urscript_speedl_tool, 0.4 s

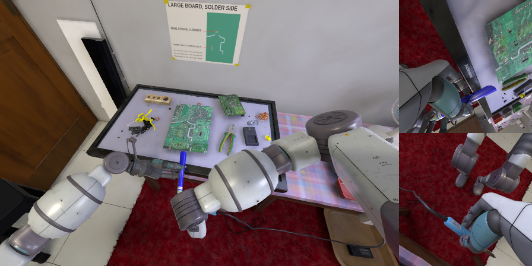R 9 712 154, 12 77 63, -8 64 -76, 13, tips 19 42 153, 30 74 154, 6 75 154. L -87 639 304, 100 0 -2, 0 -100 -9, 22, tips 21 -37 154, 30 -81 155, 6 -78 155. Base. Head 0 52. Camera 1315, 0 78 62, 100 0 0

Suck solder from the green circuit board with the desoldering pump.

speedl(in_tool([0.118, -0.169, -0.090, -0.01, 0.12, -0.08]), a=5) # right
rq_move(255) # right
set_thumb([0.000, 0.000, 0.000]) # right
set_index([0.000, 0.000, 0.000]) # right
set_middle([0.000, 0.000, 0.000]) # right
speedl(in_tool([0.089, 0.090, -0.046, 0.04, 0.04, 0.70]), a=5) # left
rq_move(239) # left
set_thumb([0.000, 0.000, 0.000]) # left
set_index([0.000, 0.000, 0.000]) # left
set_middle([0.000, 0.000, 0.000]) # left
set_base([0.000, 0.000, 0.000])
set_head([0.00, 0.00])
